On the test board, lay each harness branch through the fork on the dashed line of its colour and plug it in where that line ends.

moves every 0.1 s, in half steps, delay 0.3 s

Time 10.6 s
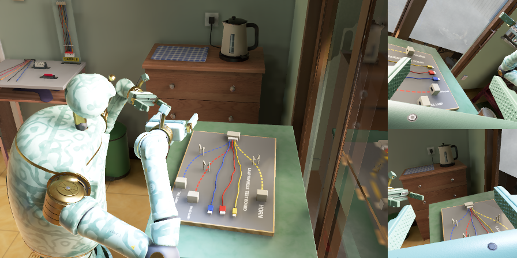C531 R486655528529506596595490472110e479703425 L463687596571507430436464432110e384744629

hold
R498496499 L498494499
R496486499e496488499 L494484500501500498500e498488499
R496472499e490474499 L496474501e486470504
R494460500501500498500e484462497 L498464499e477452507
R494454500e482456496 L498456499e479444512
R498446499e484448499 L498446499e489442515
R498448499e485450500 L498446499e494446513
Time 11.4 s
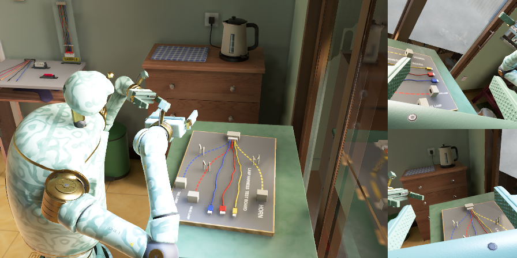C531 R486651528529506596595490472110e479700425 L462683596571507430436465432110e384741629

R498454499e484454499 L498452499e493450508
R498458499e484458499 L500458500e491454503
R500456500e484456499 L500458500e491452503
R500452500e485452500 L500452500e494448506
R500452500e485452500 L500452500e493448508
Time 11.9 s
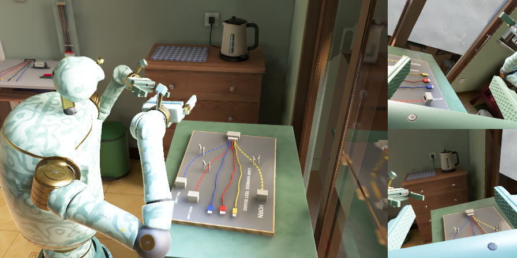C531 R485638528529506596595489472110e474688425 L462670596571507430436465432110e381726633

R500456500e486456498 L498456499e492452504
R500458500e486456498 L500458500e491454503
R501458498e486456498 L500458500e492452504
R501458498e488456498 L500458500e494452505
R500460500e487458500 L500458500e494454505
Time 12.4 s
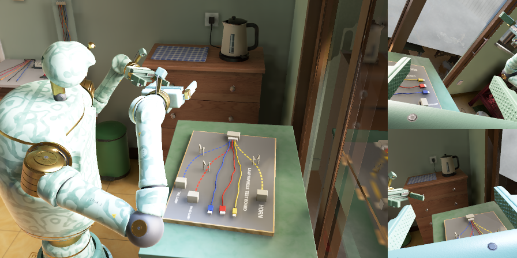C531 R485626528529506596595490472110e470676425 L462659596571507430436465432110e379713634

R500460500e487458500 L500460500e493454502
R500458500e487456500 L500458500e492452504
R500458500e488456498 L500458500e492452504
R500458500e490456499 L500460500499500502500e492452504
R503464499e488460498 L500464500e491454501
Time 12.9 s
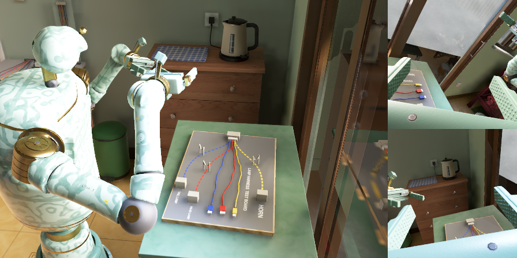C531 R486616528529506596595489472110e467665424 L462648596571507430436465432110e377701635

R503474499e487468496 L500472500e488460498
R502486501499500502500e490480497 L500484500e490474499
hold
L502500501
hold
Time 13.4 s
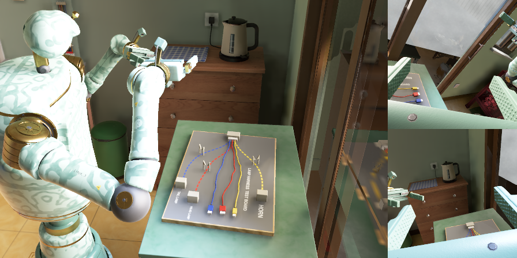C531 R486607528529506596595490472110e464655424 L463639596571507430436464432110e375689636

hold
hold
B500500498
B499501493
B499503485
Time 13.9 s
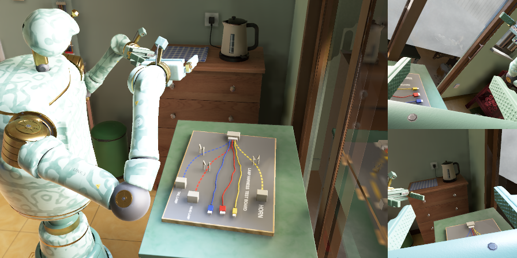C531 R486607528529506596596490472110e464654424 L463639596571507430436464432110e374688636

B498506476
R498498499 B498508467
B497509459
B496511451
B496512444
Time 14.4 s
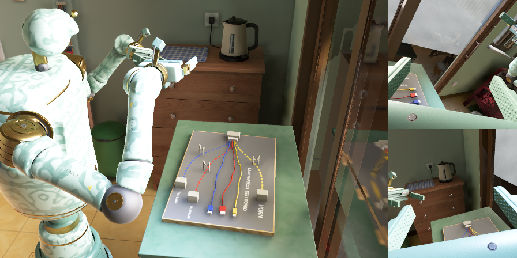C531 R486607524534506594594490467110e459653422 L466639593567507426433464435110e379688637

B496514437
B496515431
B495516426
B495517422
B494518418
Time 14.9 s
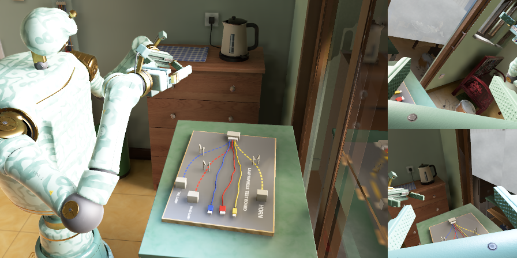C531 R483607509551506586586490449110e439653414 L477639580551507415421464450110e399688641

B494519416
B494519414
B495519414
B495519414
B495519415
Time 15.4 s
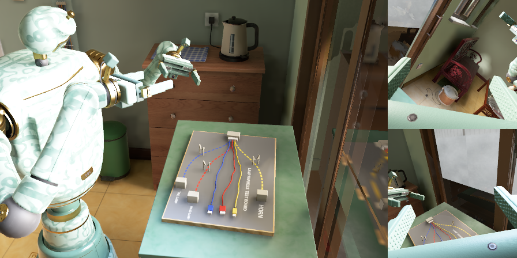C531 R474607488574506567568490427110e405653410 L489639559525507403410464474110e430688639

B494518417
B495518420
B495517424
B495516429
B495514435
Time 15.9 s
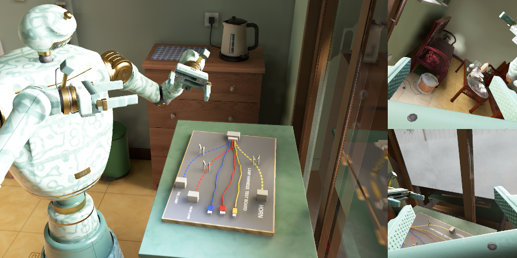C531 R458607470591506542542490410110e368653417 L494639533494507400407464503110e462688627

B496513441
B497511448
B497510455
B497508463
B498506472
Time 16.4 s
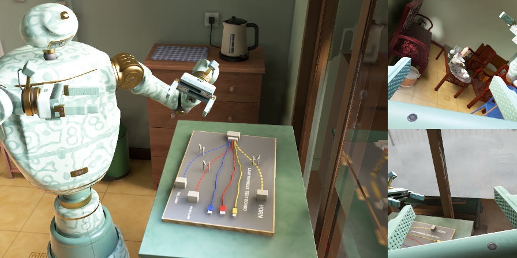C531 R442607460598506519520490402110e341653431 L492639513471507405410464525110e484688611

B499504481
B499502489
hold
hold
hold
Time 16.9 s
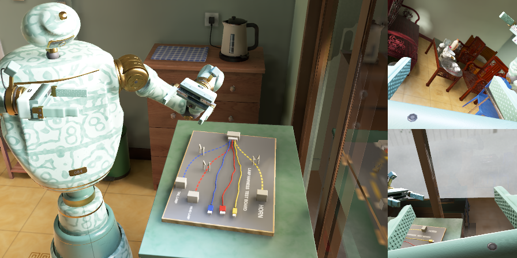C531 R435607457599506508509490401110e330653439 L489639503461507408413464535110e494688601

hold
L501508503501500498500
L503520505503500497497
L507540511506498494500
L512558514509498490496
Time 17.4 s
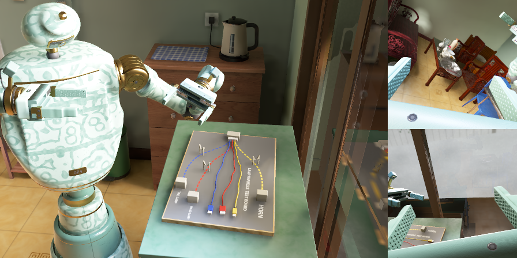C531 R434607457599506508509490401110e329653440 L489639503460507408413464535110e494688600

L515580517512498489500
L518596522515498486496
L519604525516498484500
L521606526518498483496
L521610526518498483500
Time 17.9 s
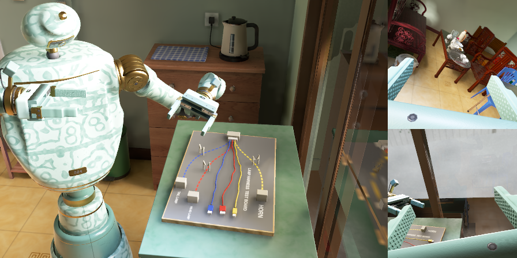C531 R434607457599506508509490401110e329653440 L492654506463516409410468531099e488690606

L521610526518496483496
L521608526517496485500
L521608528517498485496
L521608528518498483500
L521608526518496483496
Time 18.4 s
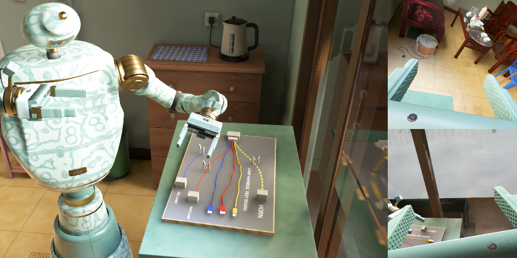C531 R434607457599506508509490401110e329653440 L498682513469535412406478525091e478689616

L521606526518496483500e482500509
L521606528518498483496
L521606528516498484500
L521602526516498484500
L518586522515498486500
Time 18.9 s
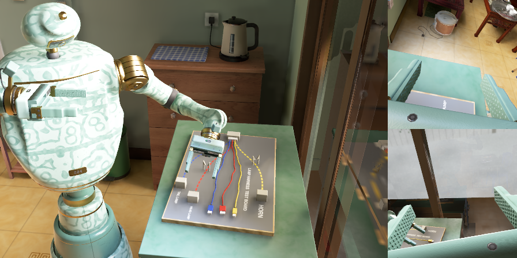C531 R434607457599506508509490401110e329653440 L504710519477551417403489520079e472687621

L515568519512498489497
L510546514509498492500
L506528508506498495500
L503512503
hold
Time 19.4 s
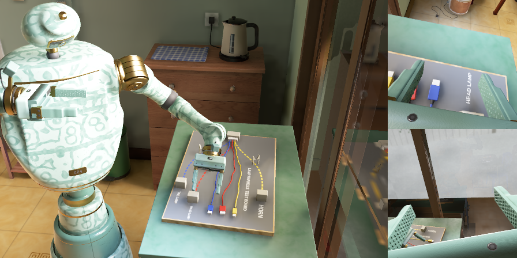C531 R434607457599506508509490401110e329653440 L509732524485563423402499518076e470688621

hold
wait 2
L502508501501500498460
L506520502501500498460
L512536502500500500463e499516483
L516550501
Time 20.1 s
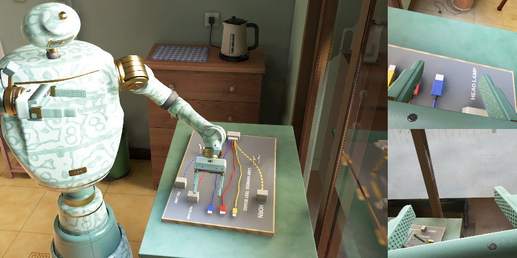C531 R434607457599506508509490401110e329653440 L509735525487564424401500517076e470689621

L515556500
L508552501
L504538501503498499500
L499526502
L499514502
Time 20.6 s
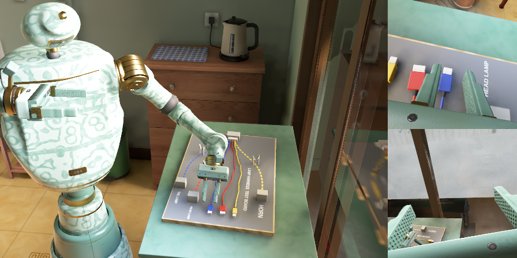C531 R434607457599506508509490401110e329653440 L512745525487564424401500517031e470692617

hold
hold
L500498500500500500469
hold
hold
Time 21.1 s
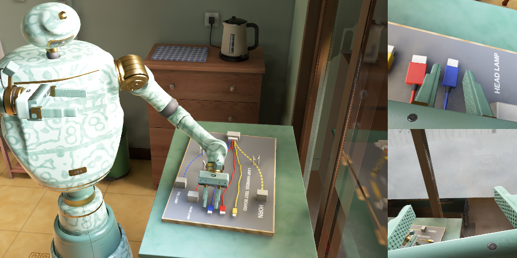C531 R434607457599506508509490401110e329653440 L513751525488565425401500516031e470694615

hold
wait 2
L499490502498502499500
L499478504
L499460508498506499500
L496442513499508502500
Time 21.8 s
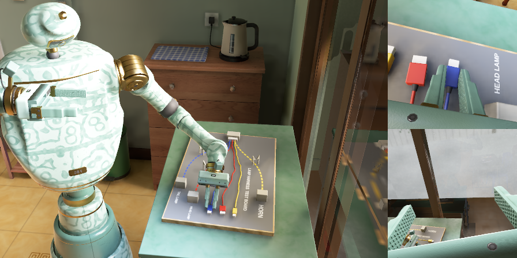C531 R434607457599506508509490401110e329653440 L513751525487565425401500516018e470694615

L488422519497512501500e506466533
L480408525496514501500e501462538
L467402532495516503500e495456542
L455406536497518503500e490452545
L443414541495520503500
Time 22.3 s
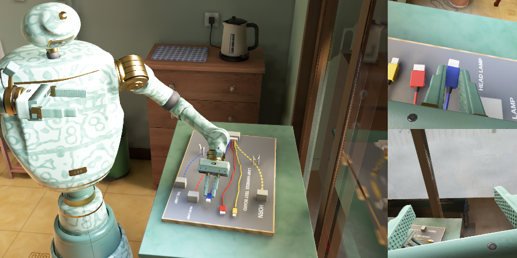C531 R434607457599506508509490401110e329653440 L511737529482564425403500523018e472688620

L435422547495520503500
L427432550495518503500e444468539
L422442555495518503500e423492526
L417454562495518503500e409502517
L416464566497518503500e402504511
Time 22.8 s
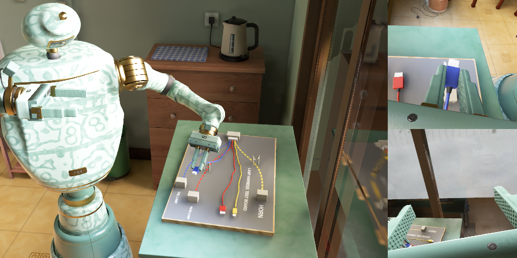C531 R434607457599506508509490401110e329653440 L498715539470561427408500538018e467676632

L415478570497518503500e398502505
L414490573497518503500e397494501
L413496575497518503500e398486497
L415498578497518503500e408476494
L417500577497518503500e414468494
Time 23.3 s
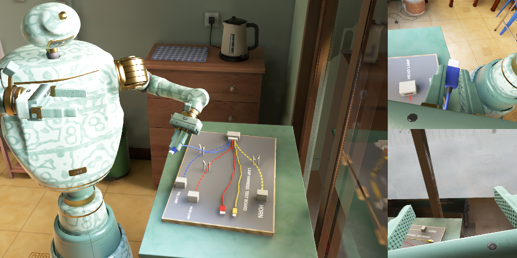C531 R434607457599506508509490401110e329653440 L477705556459559431414501551018e444675636

L420500573497518503500e419466491
L430498564499516504500e435462494
L442498551499512502500e449470490
L459500535499508502500e464486489
L474500521499506502500e474498490
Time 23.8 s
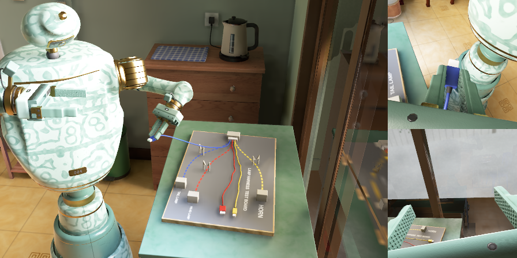C531 R434607457599506508509490401110e329653440 L458705573449557435422501562018e419669635

L489500509
hold
hold
hold
L496508501
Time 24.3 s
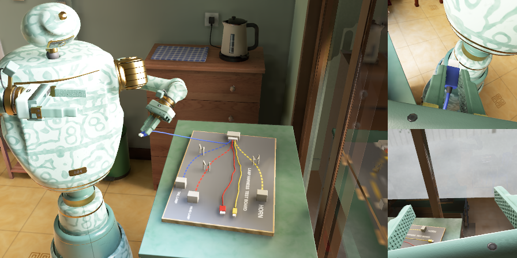C531 R434607457599506508509490401110e329653440 L449705582444556439426500568018e410665633

L489520501
L484538497
L479554493
L478568491e487522481
L482572492e490528480
L497574497e505534485
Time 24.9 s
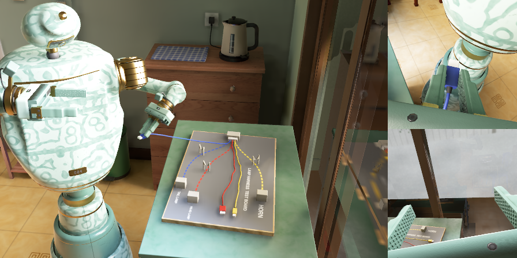C531 R434607457599506508509490401110e329653440 L447709581444556439426500568018e409665632

L518572504503496499500e518538489
L551558499505484497500e524548484
L576540491506472495500e522554476
L591526485508464496500e522558469
L593520483508462496500e523556465
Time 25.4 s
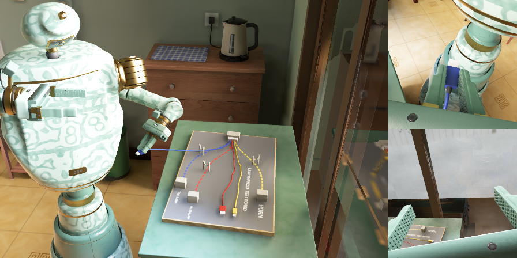C531 R434607457599506508509490401110e329653440 L446728580444556438425500567018e409673628

L595518484508462496500e524556464
L596516482506462495500e525554460
L595518484506460495500e526552458
L589524484508462496500e526548456
L564538484505474497500e521540460
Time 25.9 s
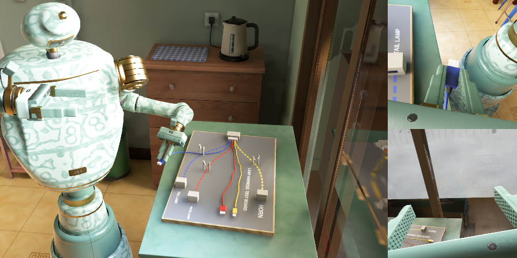C531 R434607457599506508509490401110e329653440 L468735577466560428409499542018e416687621

L536550486503484499500e515530467
L514544490503492499500e505518477
L502530494
L499514497
hold
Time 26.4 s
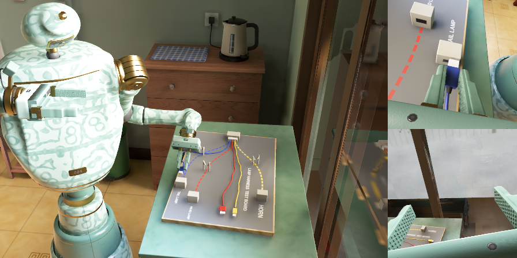C531 R434607457599506508509490401110e329653440 L486744573486563424402500518018e422699611

hold
hold
hold
L501500496
L501502490
L501502484
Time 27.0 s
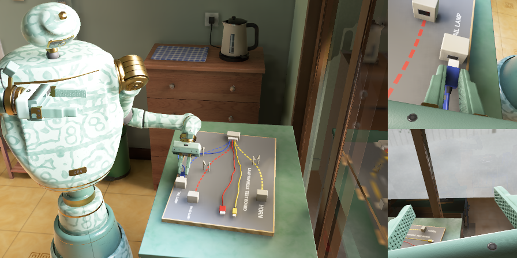C531 R434607457599506508509490401110e329653440 L486748572488564425401500516018e422700609

L498500480
L498500480
L495500482
L496500486
hold
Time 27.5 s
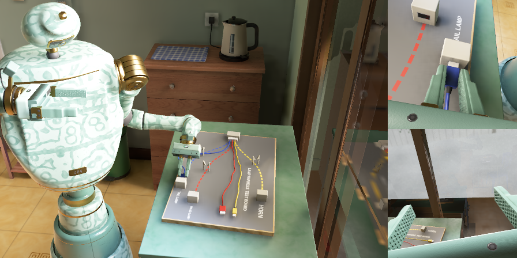C531 R434607457599506508509490401110e329653440 L487748569488565425401500516018e422701608

hold
L498500487
L497502484
L497502484
L497502484
hold
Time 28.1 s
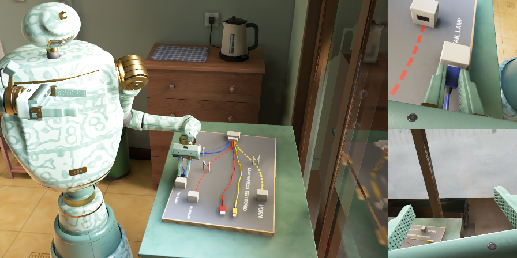C531 R434607457599506508509490401110e329653440 L486748568488565425401500516018e422701607

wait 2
L497502489
L497500495
L500498500
L501498504
hold
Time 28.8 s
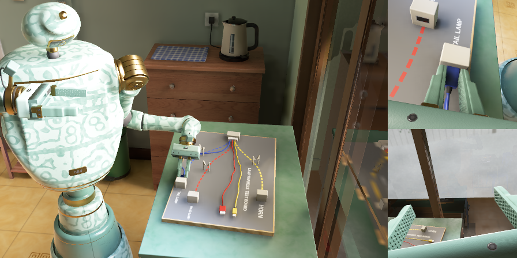C531 R434606457599506508509490401110e329653440 L486748567488565425401500516018e421701607

hold
L501498504500500500523
hold
L499498502
hold
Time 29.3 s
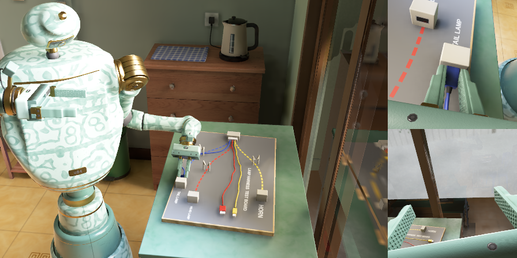C531 R434607457599506508509490401110e329653440 L486748567487565425401500516018e422701607

hold
hold
L499490502
L501478503
L503456505
L508442501500498500507
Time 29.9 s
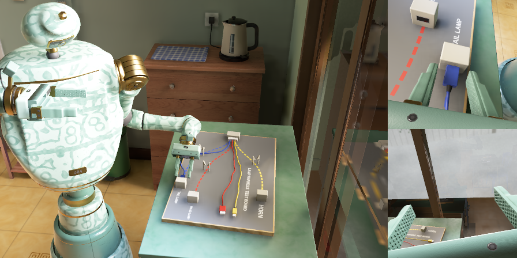C531 R434607457599506508509490401110e329653440 L486748568488565425401500516041e422701607

L531448474
L555466444498496499507e548528480
L572486424498494499500e563542459
L576500419500492500508e568542452
L576506417500494500500e573532460
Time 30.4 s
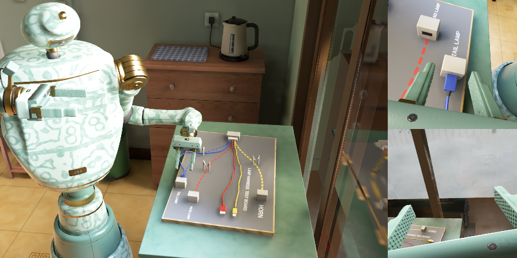C531 R434606457599506508509490401110e329653440 L489738566488565425401500515048e423699610

L576506417500494500507e575522467
L576506419500492500500e575514474
L573506422501492498505e571512468
L563506432501494498500e563506474
L552504443501494498500e551502476
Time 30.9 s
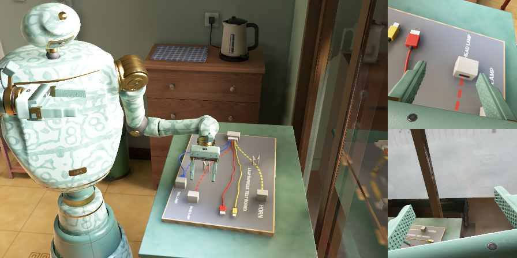C531 R434607457599506508509490401110e329653440 L508737546492564424401499510070e442708600

L535504463
L520502477
L509500490500498500500
hold
hold
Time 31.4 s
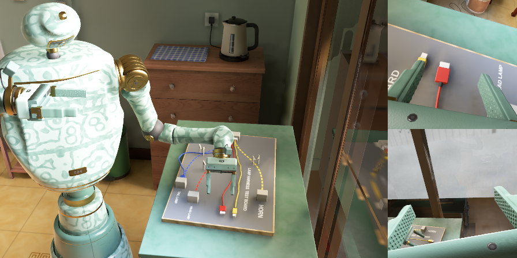C531 R434607457599506508509490401110e329653440 L523738529496564424400500505075e457710594

hold
L500500500
L500502500500500500461
L501506498
L500514494
L500528487500502500500
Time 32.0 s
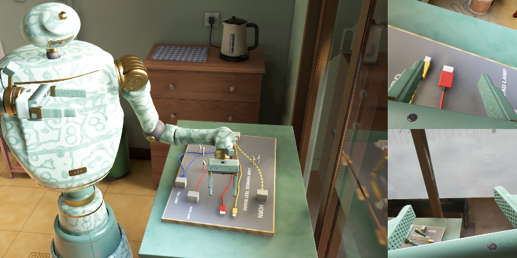C531 R434607457599506508509490401110e329653440 L524738528496564423400500504075e458710593

L500540485
L501544490501502498500
L500542494e499506483
L501530498e498504485
L500520500500500500500e499502489
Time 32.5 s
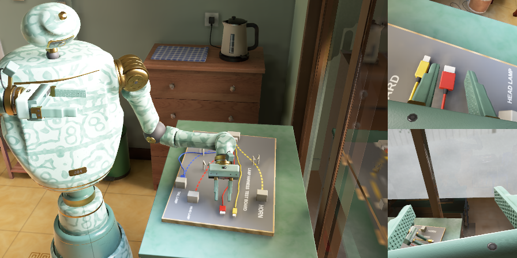C531 R434607457599506508509490401110e329653440 L525744526496564423400500505036e458710591

L499510502
L499504502
hold
L500500500500500500464
hold
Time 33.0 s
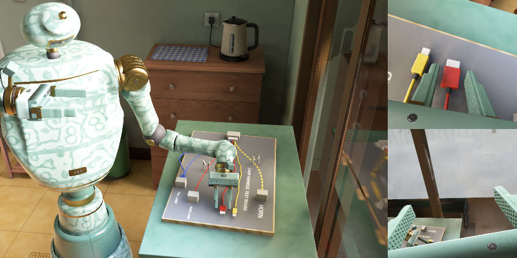C531 R434607457599506508509490401110e329653440 L525751525495564424400500506036e458711588

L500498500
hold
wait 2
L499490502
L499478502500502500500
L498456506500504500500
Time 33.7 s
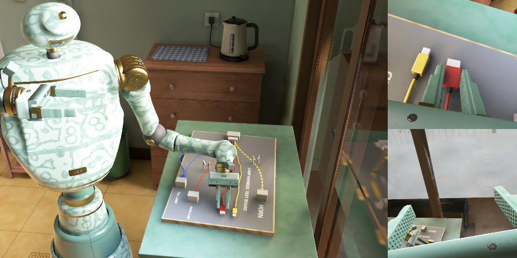C531 R434607457599506508509490401110e329653440 L525751525495564424400500506022e458711588

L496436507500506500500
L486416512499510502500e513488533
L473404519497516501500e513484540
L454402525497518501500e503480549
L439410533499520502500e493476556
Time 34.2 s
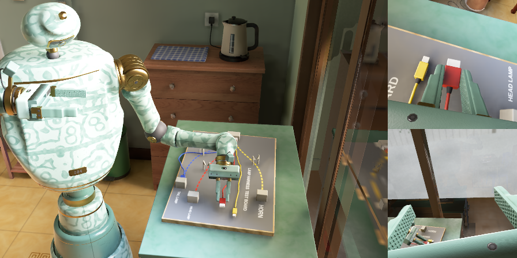C531 R434607457599506508509490401110e329653440 L524741526493565424400500509023e459710592

L420430540499520502500e474478557
L408448544497522501500e457478556
L400470546497522501500e441478553
L398484543497522501500e434476550
L410494541499518502500e436476543
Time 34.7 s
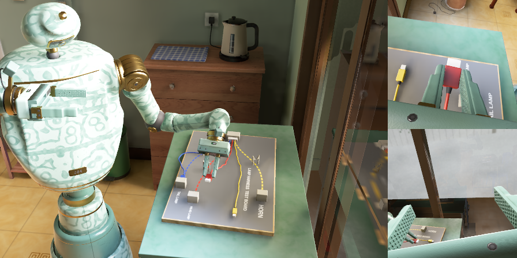C531 R434607457599506508509490401110e329653440 L511721533483565426403500523022e458705604

L427498533500516500500e445476533
L449500524500512500500
L466500514
L483500507499504502500
hold
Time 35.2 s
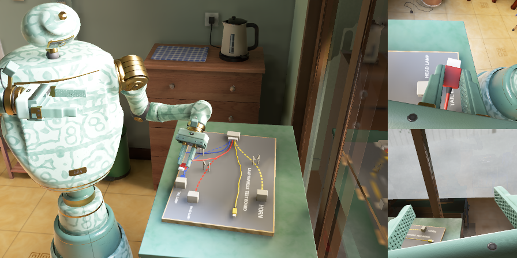C531 R434606457599506508509490401110e329653440 L487717544470565430408501540022e443699616

hold
hold
L499510497
L498522493
L495540490
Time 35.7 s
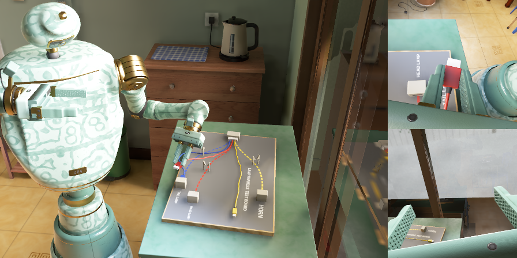C531 R434607457599506508509490401110e329653440 L484717546467564431409500542022e440697618

L495556490
L499568497e482512484
L507572511503496499500
L529560522507486498500
L551542531512476495500
